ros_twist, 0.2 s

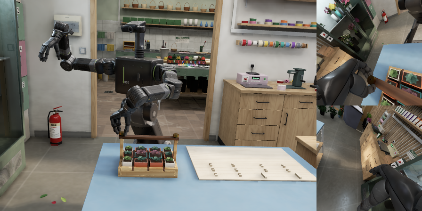R 328 -441 445, 0 0 -100, 100 0 0, 96, tips 15 -12 123, 21 106 124, 4 106 125, -13 107 122, -28 104 102. L 567 262 180, 0 1 -100, 16 99 1, 24, tips 15 -27 125, 24 -66 125, 6 -65 124, -10 -42 56, -22 -42 51. Base. Camera 1631 989 657, -86 -44 -26, -46 88 5

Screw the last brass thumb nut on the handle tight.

right_twist: {linear: {x: -0.004, y: 0.007, z: 0.003}, angular: {x: 0.00, y: 0.00, z: 0.00}}
right_gripper: {position: 0.096}
right_thumb: {thumb_x: 0.000, thumb_y: 0.000, thumb_z: 0.000}
right_index: {index_x: 0.000, index_y: 0.000, index_z: 0.000}
right_middle: {middle_x: 0.000, middle_y: 0.000, middle_z: 0.000}
right_ring: {ring_x: 0.000, ring_y: 0.000, ring_z: 0.000}
right_little: {little_x: 0.000, little_y: 0.000, little_z: 0.000}
left_twist: {linear: {x: -0.007, y: 0.006, z: 0.000}, angular: {x: 0.01, y: 0.05, z: 1.81}}
left_gripper: {position: 0.028}
left_thumb: {thumb_x: 0.003, thumb_y: 0.013, thumb_z: 0.001}
left_index: {index_x: -0.001, index_y: -0.015, index_z: 0.000}
left_middle: {middle_x: 0.000, middle_y: -0.013, middle_z: 0.000}
left_ring: {ring_x: 0.000, ring_y: 0.000, ring_z: 0.000}
left_little: {little_x: 0.000, little_y: 0.000, little_z: 0.000}
cmd_vel: {linear: {x: 0.000, y: 0.000}, angular: {z: 0.00}}
